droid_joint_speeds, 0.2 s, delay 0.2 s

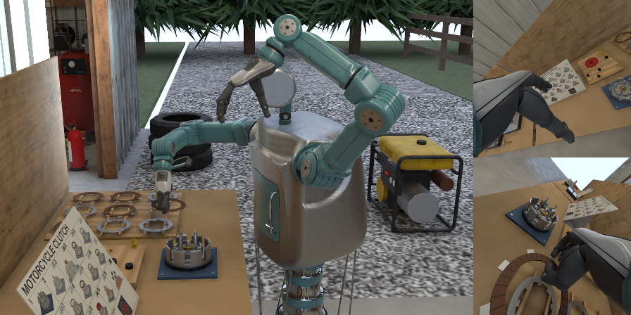R joints 82 59 -77 121 89 -54 -12, 436 -147 87, 2 4 -100, 34 94 4, 6, tips 18 31 107, 18 61 108, 6 44 70. L joints 22 130 42 101 -52 93 -145, 325 306 496, 0 0 -100, -100 0 0, 96, tips 15 12 123, 21 -106 124, 4 -106 125. Torso joints 273. Base. Camera 777 1563 776, -31 -91 -28, -95 33 0

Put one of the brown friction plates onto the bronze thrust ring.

[0.21, -0.78, -0.08, -0.19, -0.31, -0.20, 0.62, 1.00, 0.000, 0.000, 0.000, 0.000, 0.000, 0.000, 0.000, 0.000, 0.000, 0.00, 0.01, 0.00, -0.01, 0.00, 0.01, -0.01, 0.00, 0.000, 0.000, 0.000, 0.000, 0.000, 0.000, 0.000, 0.000, 0.000, -0.003, 0.000, 0.000, 0.00]
